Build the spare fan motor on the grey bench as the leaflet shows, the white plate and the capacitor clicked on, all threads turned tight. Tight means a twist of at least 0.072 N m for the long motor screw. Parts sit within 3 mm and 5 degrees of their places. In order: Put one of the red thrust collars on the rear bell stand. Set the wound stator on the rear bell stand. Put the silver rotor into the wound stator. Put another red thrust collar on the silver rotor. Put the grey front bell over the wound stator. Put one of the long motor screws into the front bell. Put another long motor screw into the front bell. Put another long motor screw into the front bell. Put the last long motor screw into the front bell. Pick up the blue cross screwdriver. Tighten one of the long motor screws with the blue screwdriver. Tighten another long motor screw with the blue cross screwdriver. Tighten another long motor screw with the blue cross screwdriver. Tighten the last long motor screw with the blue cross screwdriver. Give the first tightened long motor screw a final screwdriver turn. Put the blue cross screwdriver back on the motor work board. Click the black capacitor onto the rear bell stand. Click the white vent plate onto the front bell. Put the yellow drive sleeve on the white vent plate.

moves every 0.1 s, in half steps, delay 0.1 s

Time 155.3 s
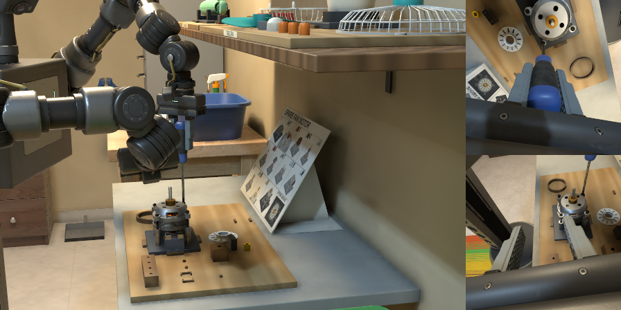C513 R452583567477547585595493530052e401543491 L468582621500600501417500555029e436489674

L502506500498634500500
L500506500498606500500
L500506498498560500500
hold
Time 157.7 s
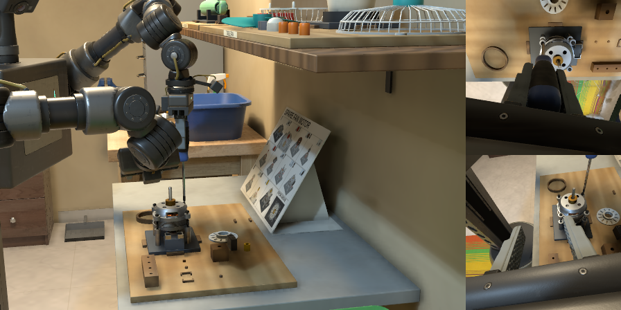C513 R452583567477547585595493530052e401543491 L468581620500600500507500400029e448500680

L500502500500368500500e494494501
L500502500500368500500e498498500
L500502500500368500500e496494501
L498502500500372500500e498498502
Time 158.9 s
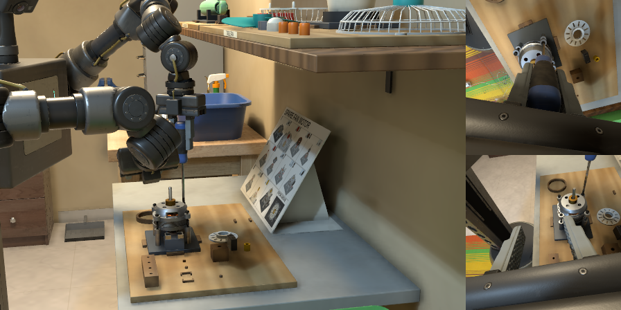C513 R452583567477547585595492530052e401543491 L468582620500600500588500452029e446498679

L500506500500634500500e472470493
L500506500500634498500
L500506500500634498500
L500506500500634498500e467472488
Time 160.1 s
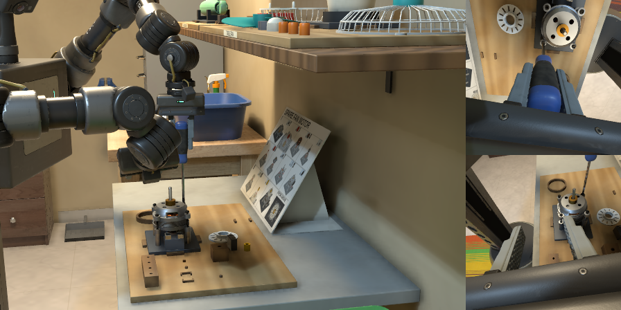C513 R452583567477547585595492530052e401543491 L468582621500600501400500503029e437489674

L500506498498634500500e494496503
L500506500498634500500e497496505
L500506500498634500500
L500506500498624500500
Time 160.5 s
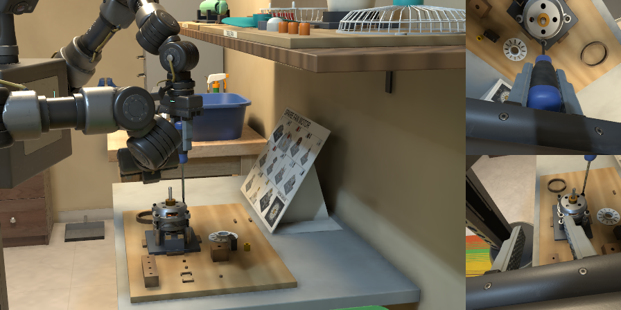C513 R452583567477547585595493530052e401543491 L468582621500600501440500580029e436489674

L500506498498586500500
hold
L500506498500510500500
hold
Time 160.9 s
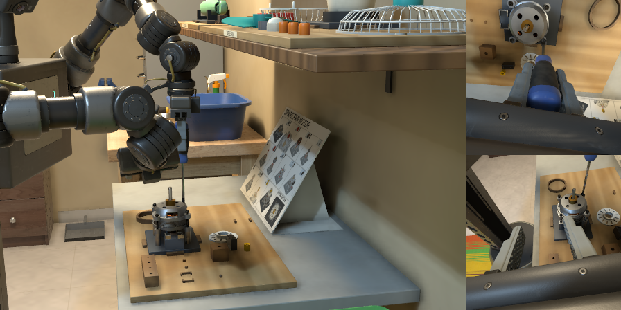C513 R452583567477547585595492530052e401543491 L468582621500600500494500600029e434487673

hold
L500498500498482500500
L500494500498458500500
L500492498500420500500
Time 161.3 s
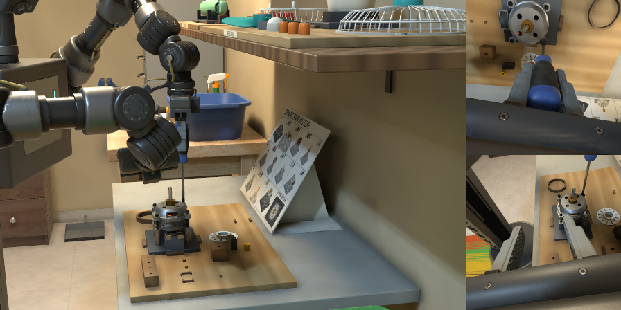C513 R452583567477547585595493530052e401543491 L468582621500600500491500600029e434487673

L500498500500392500500
L498500500500374500500
L500502500500368500500
L500502500500370500500
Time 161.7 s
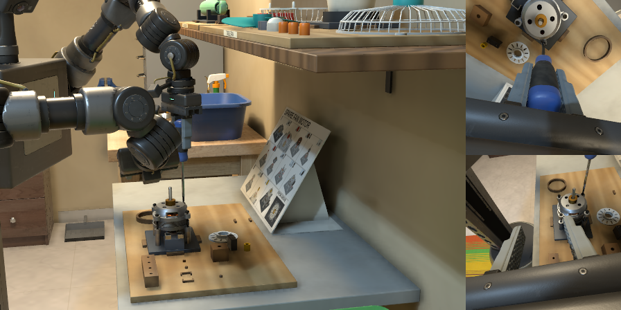C513 R452583567477547585595492530052e401543491 L468581620500600500432500573029e438490676

L500502500500368500500
L498502502500368500500
L498502502500368500500
L500502500500370500500
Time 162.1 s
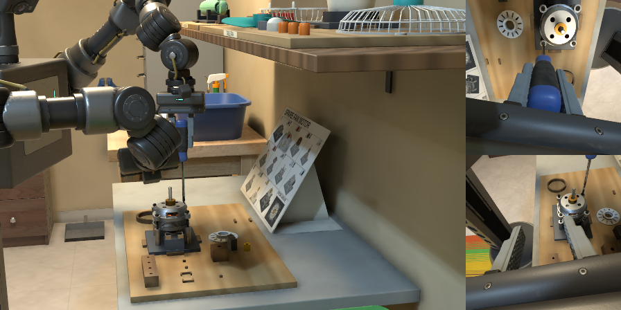C513 R452583567477547585595493530052e401543491 L468581620500600500400500492029e444495678

L500502500500368500500
L498502500500368500500e513516502
L498502500500368500500e504506499
L500502500500368500500e502502498
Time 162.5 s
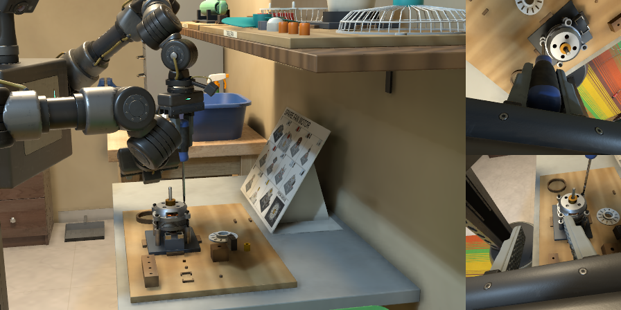C513 R452583567477547585595493530052e401543491 L468581620500600499443500418029e448500680

L500502500500368500500e496494499
L500502500500370502500e498496498
L498502502500370502500e496494499
L498502500500368500500e494492499
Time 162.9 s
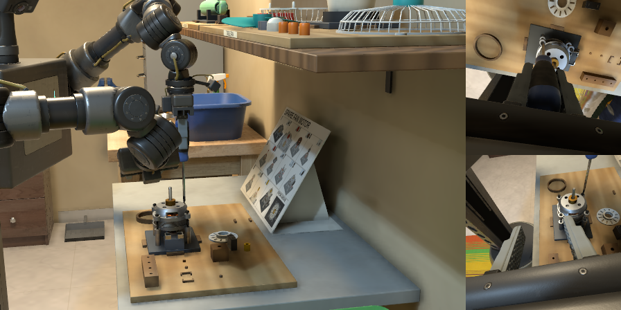C513 R452583567477547585595493530052e401543491 L468581620500600500530500404029e448500679

L500502502500368500500e496494499
L500500500500368500500e494492499
L500502500500372500500
L498508500500392500500
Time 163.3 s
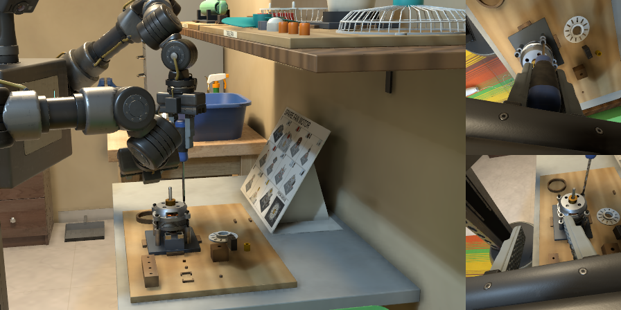C513 R452583567477547585595493530052e401543491 L468581620500600500593500464029e448500680

L498516500500426500500
L500512502500502500500
L500508500500576500500
L500506500500620500500
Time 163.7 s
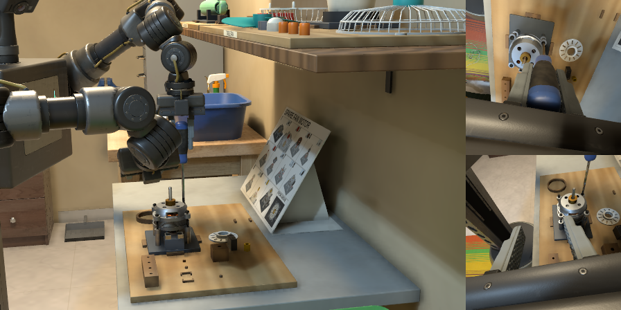C513 R452583567477547585595493530052e401543491 L468582620500600500600500510029e451503679

L500506500500632500500
L500506500500632500500e475468496
L500506500500634500500
L500506500500634500500
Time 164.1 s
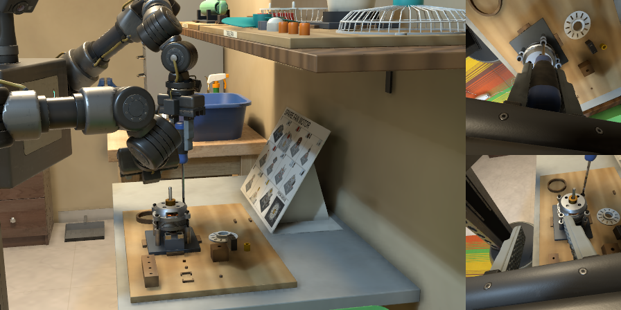C513 R452583567477547585595493530052e401543491 L468582620500600500575500434029e448499679

L500506500500636498500
L500506500500632498500e470468491
L502506500500632500500
L502506500500632500500
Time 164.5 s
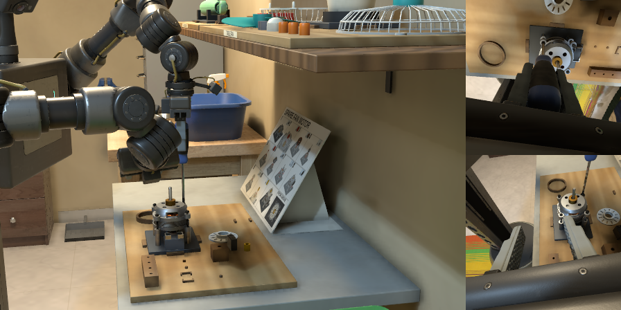C513 R452583567477547585595493530052e401543491 L468582621500600500495500400029e443494678

L500506500500634498500
L500506500498632498500
L500506500498632500500
L502506498500634500500e489492498
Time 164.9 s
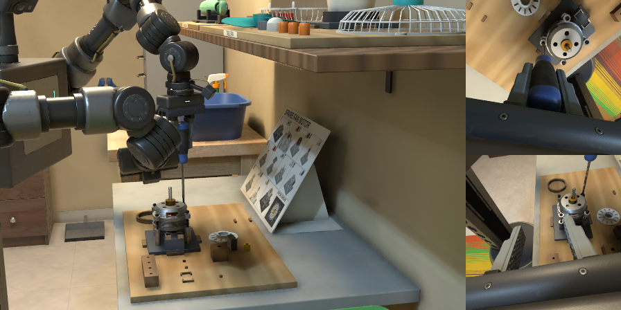C513 R452583567477547585595492530052e401543491 L468583621500600500419500441029e438490675

L500506498500634500500e498498502
L500506498498634500500e499498504
L502506500498634500500e497496507
L500506500498632500500
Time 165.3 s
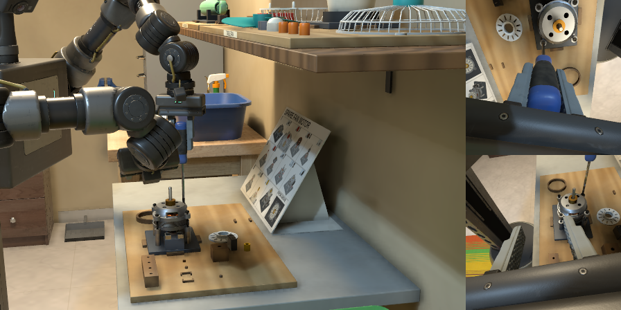C513 R452583567477547585595493530052e401543491 L468583620500600501403500526029e437489674

L500506500498632500500e499496504
L500506498498634500500
L500506498498626500500
L500506500498584500500
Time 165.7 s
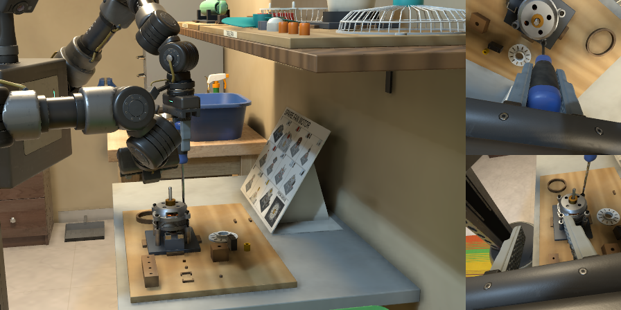C513 R452583567477547585595492530052e401543491 L468583621500600500460500592029e436489674

hold
L500506498500510500500
hold
hold
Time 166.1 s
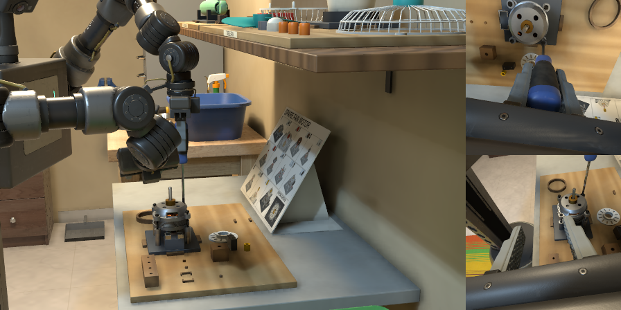C513 R452583567477547585595492530052e401543491 L468583621500600500495500600029e434487673

hold
L500498500498480500500
L500494500498456500500
L500492500498420500500
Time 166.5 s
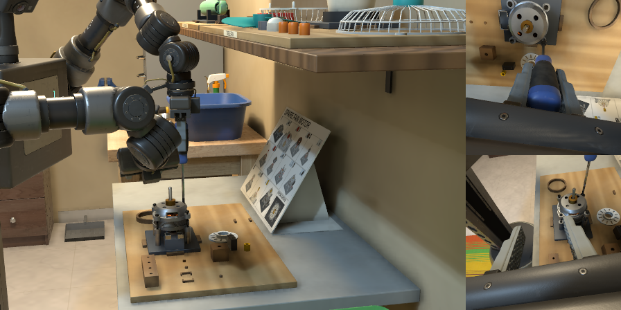C513 R452583567477547585595493530052e401543491 L468583621500600500492500600029e434487673

L500498500500392500500
L498500500500374500500
L500502500500368500500
L500502500500366500500
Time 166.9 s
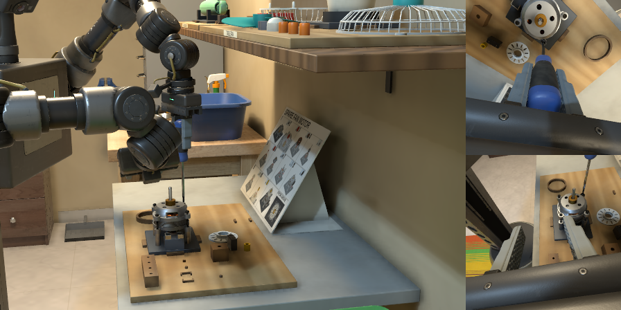C513 R452583567477547585595493530052e401543491 L468581620500600500432500574029e438490676

L500502502500370500500
L498502502500370500500
L498502500500368500500
L500502500500368500500
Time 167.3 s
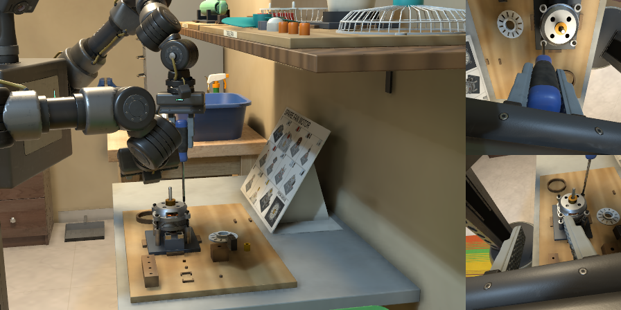C513 R452583567477547585595493530052e401543491 L468581620500600500400500493029e444495678

L500502500500368500500
L500502500500370500500
L498502500500370500500e502504500
L500502500500368500500e498496498
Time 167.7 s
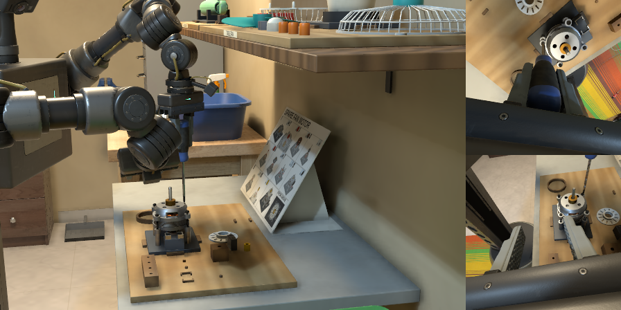C513 R452583567477547585595493530052e401543491 L468581620500600500444500417029e449500680

L498502500500368500500e493492497
L498502500500368500500e496494499
L500502502500368502500e496496499
L500502502500368502500e496494499
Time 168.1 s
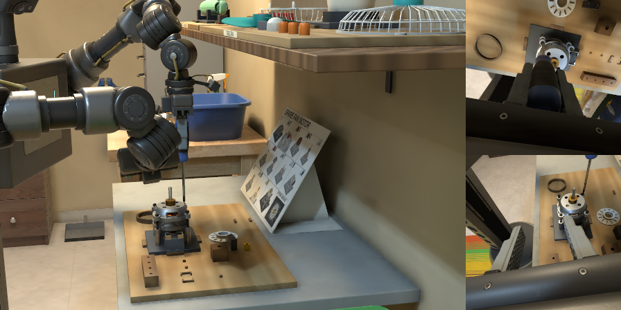C513 R452583567477547585595493530052e401543491 L468581620500600500529500404029e449501680

L500502500500368500500e496494501
L498502500500368500500e494492499
L498502500500372500500e494494501
L500508500500392500500e496496501
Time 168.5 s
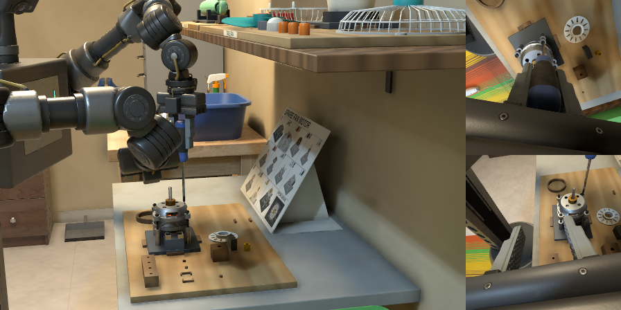C513 R452583567477547585595493530052e401543491 L468581620500600500593500464029e449500679

L500514500500424500500e502502500
L500512500500502500500e496494499
L500508500500576500500e487482498
L500506500500620500500e486480499
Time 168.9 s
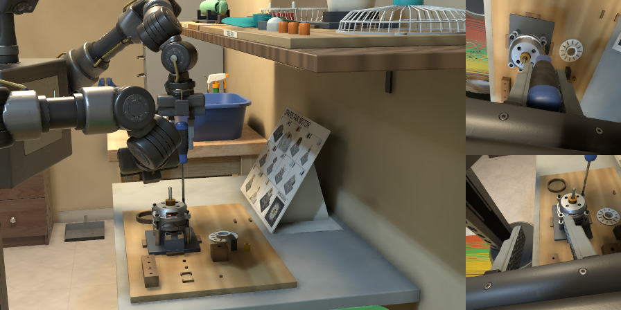C513 R452583567477547585595493530052e401543491 L468583620500600500599500510029e449501679

L500506500500630500500
L500506500500634500500
L500506500500634500500e473470495
L500506500500634498500
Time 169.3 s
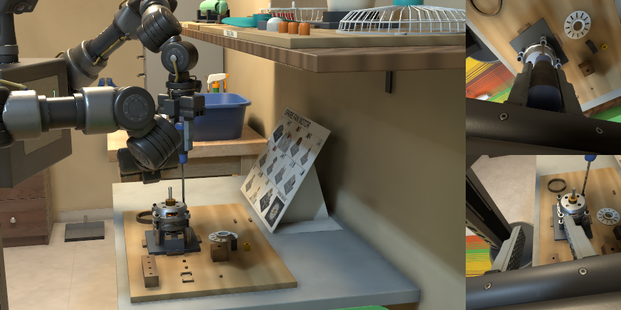C513 R452583567477547585595493530052e401543491 L468583620499600500575500433029e446497678

L500506500500634498500
L500506500500636498500
L502506500500634500500e468472490
L502506500498634500500
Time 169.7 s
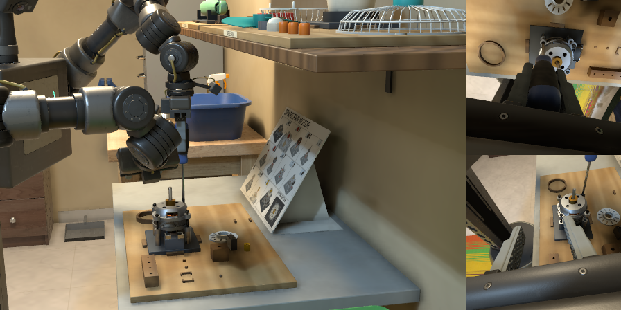C513 R452583567477547585595492530052e401543491 L468583620500600500495500400029e441493677

L502506500498632498500e479482494
L500506500498634498500e487488498
L500506498498634498500e492492499
L502506500498634500500e496496503
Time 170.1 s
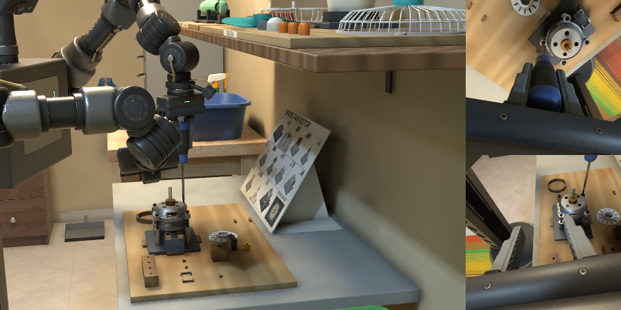C513 R452583567477547585595492530052e401543491 L468583621500600500419500441029e437490675

L502506498498634500500e499498504
L502506498498634500500e499496504
L500506498498634500500e499496504
L500506500498634500500e499496506
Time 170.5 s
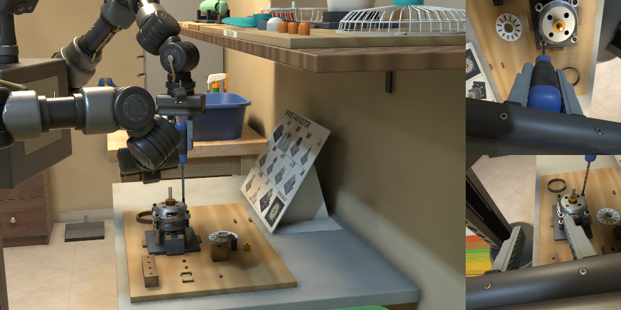C513 R452583567477547585595493530052e401543491 L468583621500600501403499526029e437489674

L500506500498634500500e499498508
L500506500498634500500
L500506498498626500500
L500506498498584500500
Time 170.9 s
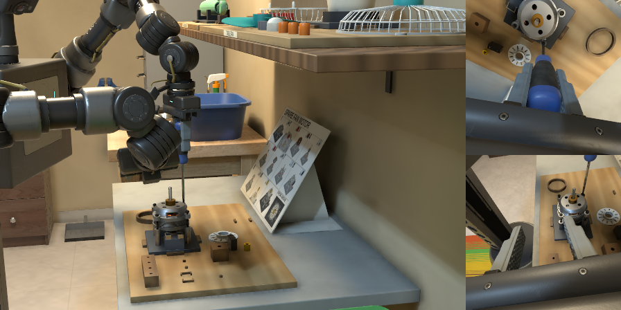C513 R452583567477547585595493530052e401543491 L468583621500600500460500592029e436489674

hold
hold
hold
hold
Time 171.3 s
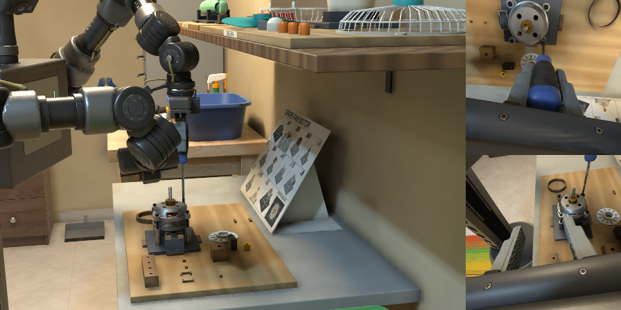C513 R452583567477547585595492530052e401543491 L468583621500600500495500600029e434488673

L500498500498482500500
L500494498498458500500
L500492498498422500500
L498498500500390500500
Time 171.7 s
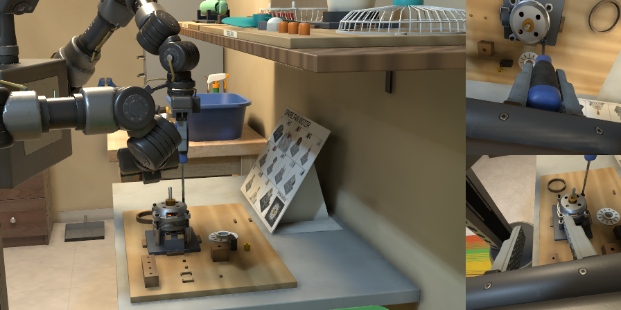C513 R452583567477547585595493530052e401543491 L468582620500600500483500598029e435488674

L498500502500374500500
L500502502500368500500
L502502500500368500500
L500502500500368500500
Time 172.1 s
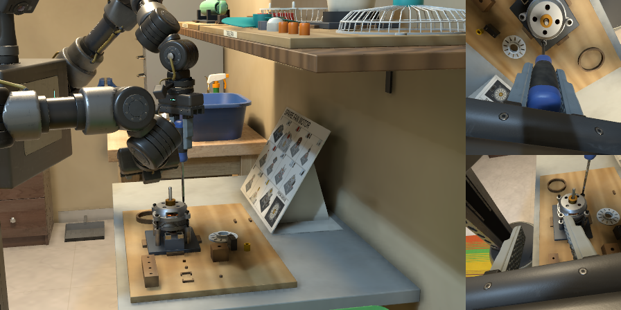C513 R452583567477547585595493530052e401543491 L468581620500600500418500557029e440491677

L498502500500370500500
L498502500500370500500
L500502500500368500500
L500502502500368500500e515516503
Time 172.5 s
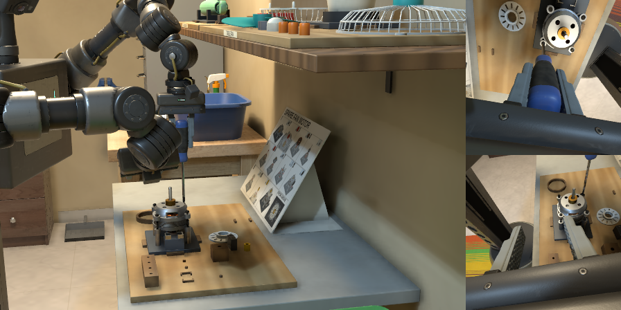C513 R452583567477547585595493530052e401543491 L468582620500600500404500471029e445496679

L500502502500366500500
L498502500500368500500e504504501
L498502500500368500500e502502500
L498502500500370500500e496494499
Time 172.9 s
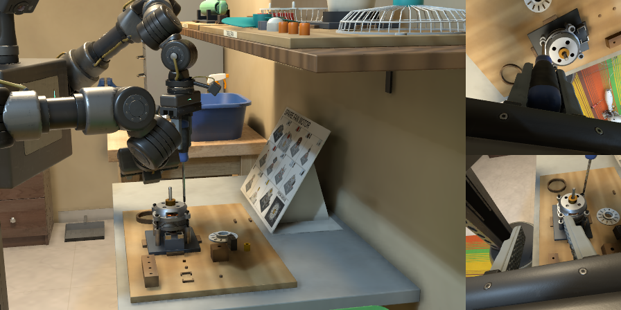C513 R452583567477547585595493530052e401543491 L468582620500600500464500407029e448500680

L500502500500370500500e496494501
L500502500500368500500e496494501
L500502500500368500500e496494501
L500502500500368500500e498498500
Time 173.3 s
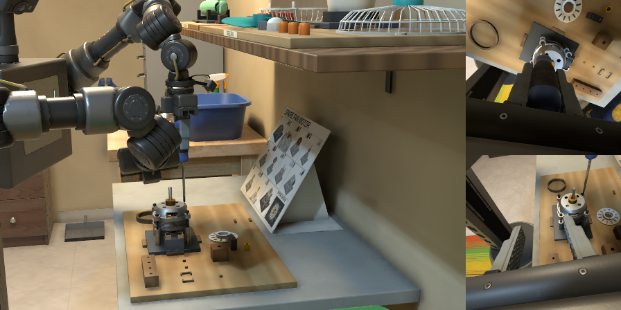C513 R452583567477547585595493530052e401543491 L468582620500600500549500413029e449501679

L498500502500370502500e494494501
L498502500500372502500e498498502
L500508500500388500500e496494501
L500514500500424500500e498498500
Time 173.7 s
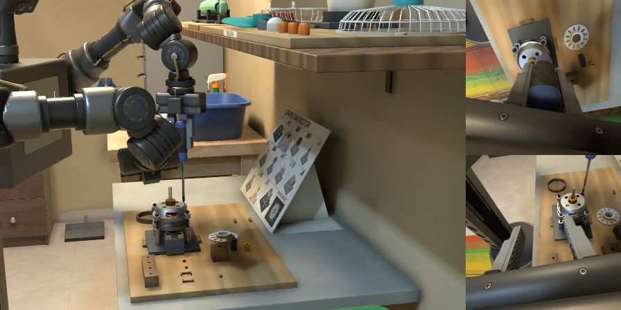C513 R452583567477547585595493530052e401543491 L468581620500600500599500484029e449501679

L500514502500502500500e492490501
L500508500500576500500e488484500
L500506500500620500500e486482499
L500506500500632500500
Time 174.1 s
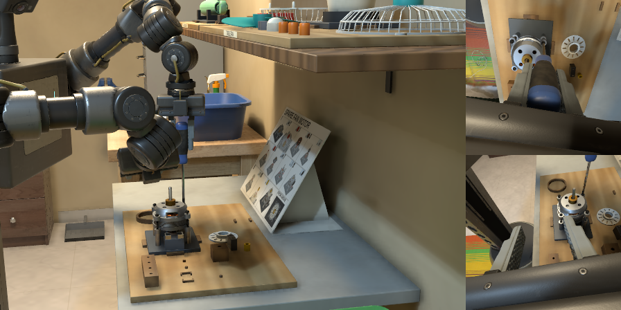C513 R452583567477547585595492530052e401543491 L468583620500600500600500493029e448500679

L500506500500634500500
L500506500500636498500e472468493
L500506500500634498500
L500506500500632498500
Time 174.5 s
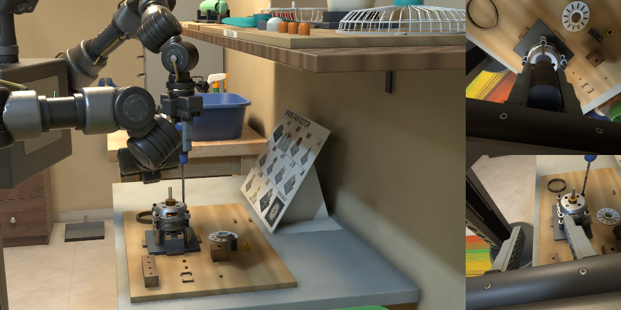C513 R452583567477547585595493530052e401543491 L468583620499600500558500418029e445496678

L502506500500634498500e470472491
L502506500500632498500
L502506500498636498500
L500506500498634498500
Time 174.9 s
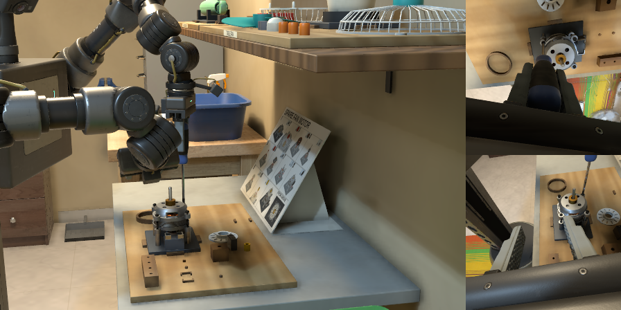C513 R452583567477547585595493530052e401543491 L468583621499600500473500404029e440492676

L502506500500632498500e485488497
L502506498500634498500e491494497
L502506498498634500500e498498502
L502506500498634500500e499496504
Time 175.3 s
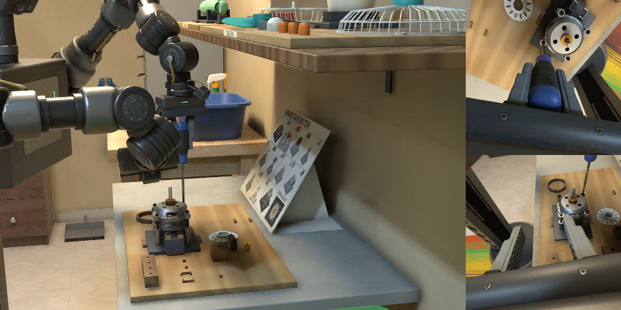C513 R452583567477547585595492530052e401543491 L468583621500600501408500461029e437490674

L500506500498634500500e503498508
L500506500498634500500e501498506
L502506498498634500500e497496505
L502506498498632500500e497496505
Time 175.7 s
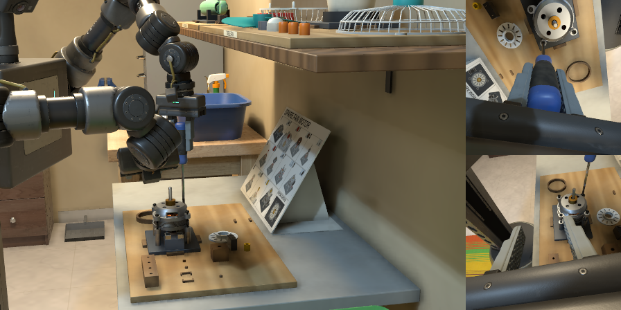C513 R452583567477547585595492530052e401543491 L468583621500600501412500547029e437489674

L500506498498632500500
L500506498498624500500
L500506498498586500500
hold
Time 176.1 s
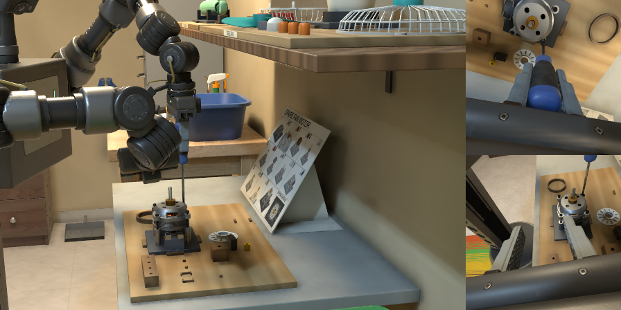C513 R452583567477547585595493530052e401543491 L468583621500600500479500598029e435488673

hold
hold
L500498500498488500500
L500494500498470500500
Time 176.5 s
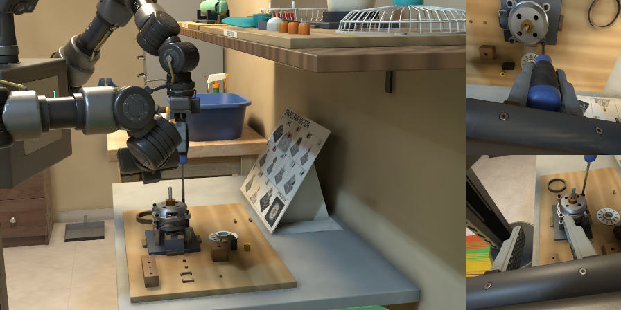C513 R452583567477547585595493530052e401543491 L468583621500600501495499600029e434488673

L500492500498438500500
L500496500498408500500
L498500500500390500500
L500502500500386500500
